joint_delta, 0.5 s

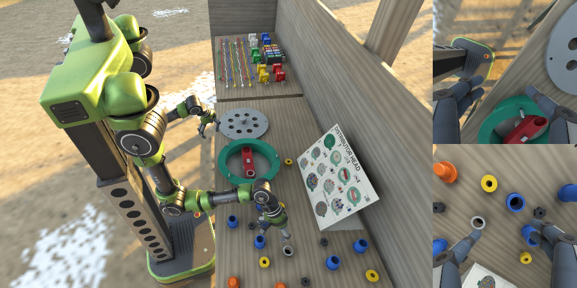R joints 20 -4 114 -24 -78 -143, 444 -397 940, 0 0 -100, -52 85 0, 82, tips 0 -49 146, 12 50 147, -12 50 147. L joints -6 -28 138 -14 -74 -159, 341 220 971, 0 0 -100, 96 27 0, 70, tips 0 44 145, 12 -44 147, -12 -42 147. Torso joints 716. Base. Camera 182 -748 1888, 13 68 -72, 96 -26 -7

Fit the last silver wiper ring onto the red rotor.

R543589318509606501499t500500500i500499500m500499500 L500499501500500500501t500500500i500500500m500499500 B500500500
